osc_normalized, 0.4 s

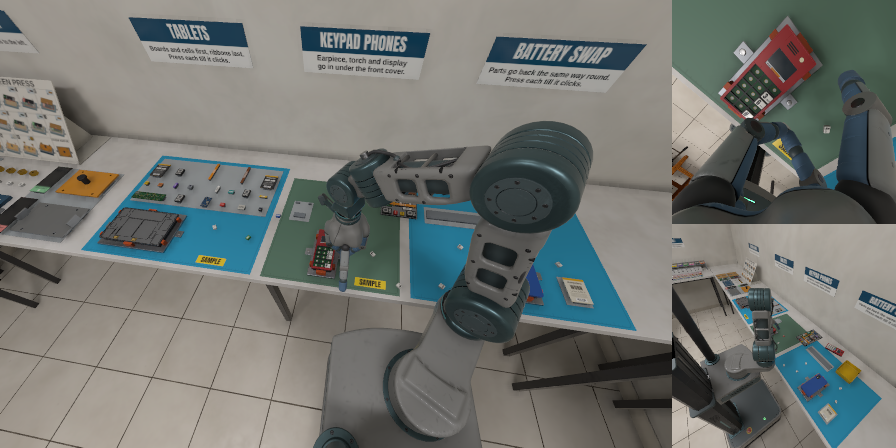R 372 180 75, 0 0 -100, 1 -100 0, 0, tips 0 -7 157, 98 0 155, 0 7 158, -109 0 150. Base. Camera 13 170 693, 59 6 -81, 10 -99 0

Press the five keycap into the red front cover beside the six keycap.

[-0.023, 0.347, -0.068, -0.001, -0.006, -0.072, 1.00, 0.000, 0.000, 0.000, 0.000, 0.000, 0.000, 0.000, 0.000, 0.000, 0.000, 0.000, 0.000, 0.000, 0.000, 0.000]
